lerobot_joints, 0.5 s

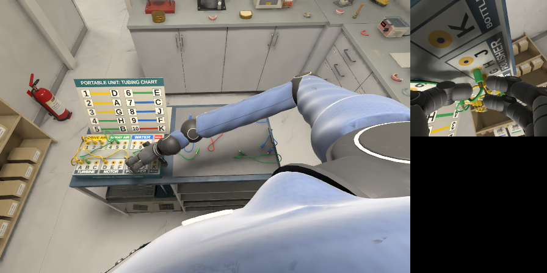R joints 49 40 -94 117 -12 -37 -1, 597 92 90, 40 62 -67, -60 73 32, 16, tips 0 -20 159, 15 19 160, -15 18 160. Torso joints 920. Base. Head -25 58. Camera 119 -35 900, 47 -22 -85, -43 -90 0
{"j1.pos": 49.1, "j2.pos": 39.7, "j3.pos": -94.1, "j4.pos": 117.5, "j5.pos": -12.5, "j6.pos": -37.1, "j7.pos": -0.6, "grip.pos": 10, "thumb_x.pos": 0.0, "thumb_y.pos": -20.2, "thumb_z.pos": 158.8, "index_x.pos": 15.2, "index_y.pos": 18.8, "index_z.pos": 159.6, "middle_x.pos": -15.2, "middle_y.pos": 17.5, "middle_z.pos": 159.7, "t1.pos": 919.6, "forward.pos": 0.0, "left.pos": 0.0, "turn_left.pos": 0.0, "pan.pos": -25.3, "tilt.pos": 58.3}

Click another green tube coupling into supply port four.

{"j1.pos": 50.8, "j2.pos": 41.5, "j3.pos": -94.3, "j4.pos": 120.7, "j5.pos": -14.0, "j6.pos": -38.2, "j7.pos": 1.4, "grip.pos": 16, "thumb_x.pos": 0.0, "thumb_y.pos": -24.4, "thumb_z.pos": 159.0, "index_x.pos": 15.2, "index_y.pos": 23.5, "index_z.pos": 159.9, "middle_x.pos": -15.2, "middle_y.pos": 22.9, "middle_z.pos": 159.9, "t1.pos": 919.1, "forward.pos": 0.0, "left.pos": 0.0, "turn_left.pos": 0.0, "pan.pos": -25.2, "tilt.pos": 58.2}
